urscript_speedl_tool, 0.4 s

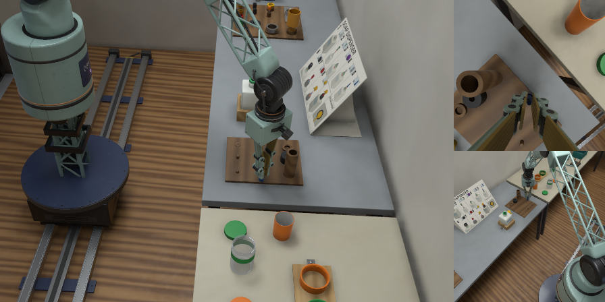R 164 1149 1149, 0 100 0, -79 0 -61, 11. Camera 1946, 3 68 73, 100 -4 0

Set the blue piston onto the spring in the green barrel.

speedl(in_tool([-0.010, -0.008, -0.050, 0.00, 0.00, -0.07]), a=5)
rq_move(244)
